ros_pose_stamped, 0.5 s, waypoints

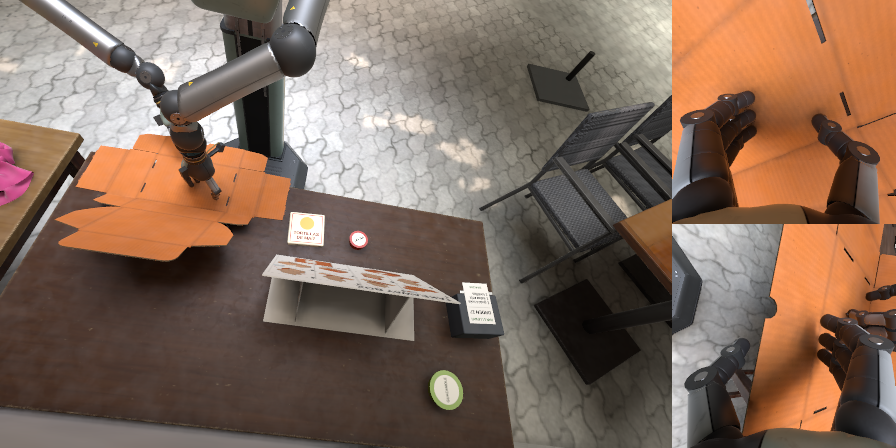R 373 -98 -1, 43 52 -74, 74 27 62, 81, tips 0 -50 145, 23 49 147, 0 49 147, -23 49 147. L 531 -4 22, 0 -1 -100, 55 83 -1, 65, tips 0 42 145, 23 -41 147, 0 -41 147, -23 -41 147. Base. Camera 1052 326 883, -48 9 -87, -12 98 16
right_pose: {position: {x: 0.3732, y: -0.0985, z: -0.0013}, orientation: {x: 0.486, y: 0.795, z: 0.358, w: 0.052}}
right_gripper: {position: 0.0814}
right_thumb: {thumb_x: 0.0000, thumb_y: -0.0505, thumb_z: 0.1451}
right_index: {index_x: 0.0230, index_y: 0.0487, index_z: 0.1467}
right_middle: {middle_x: 0.0000, middle_y: 0.0486, middle_z: 0.1466}
right_ring: {ring_x: -0.0230, ring_y: 0.0485, ring_z: 0.1467}
left_pose: {position: {x: 0.5306, y: -0.0037, z: 0.0219}, orientation: {x: -0.288, y: -0.958, z: 0.004, w: 0.001}}
left_gripper: {position: 0.0653}
left_thumb: {thumb_x: 0.0000, thumb_y: 0.0423, thumb_z: 0.1447}
left_index: {index_x: 0.0230, index_y: -0.0408, index_z: 0.1467}
left_middle: {middle_x: 0.0000, middle_y: -0.0407, middle_z: 0.1467}
left_ring: {ring_x: -0.0230, ring_y: -0.0409, ring_z: 0.1467}
base: {forward: 0.0000, left: 0.0000, turn_left: 0.000}

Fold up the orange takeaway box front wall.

right_pose: {position: {x: 0.3878, y: -0.0970, z: -0.0006}, orientation: {x: 0.494, y: 0.793, z: 0.353, w: 0.046}}
right_gripper: {position: 0.0820}
right_thumb: {thumb_x: 0.0000, thumb_y: -0.0508, thumb_z: 0.1450}
right_index: {index_x: 0.0230, index_y: 0.0491, index_z: 0.1467}
right_middle: {middle_x: 0.0000, middle_y: 0.0490, middle_z: 0.1466}
right_ring: {ring_x: -0.0230, ring_y: 0.0489, ring_z: 0.1467}
left_pose: {position: {x: 0.5305, y: -0.0043, z: 0.0132}, orientation: {x: -0.289, y: -0.957, z: 0.005, w: 0.000}}
left_gripper: {position: 0.0659}
left_thumb: {thumb_x: 0.0000, thumb_y: 0.0426, thumb_z: 0.1447}
left_index: {index_x: 0.0230, index_y: -0.0405, index_z: 0.1467}
left_middle: {middle_x: 0.0000, middle_y: -0.0415, middle_z: 0.1467}
left_ring: {ring_x: -0.0230, ring_y: -0.0411, ring_z: 0.1468}
base: {forward: 0.0001, left: 0.0002, turn_left: 0.000}
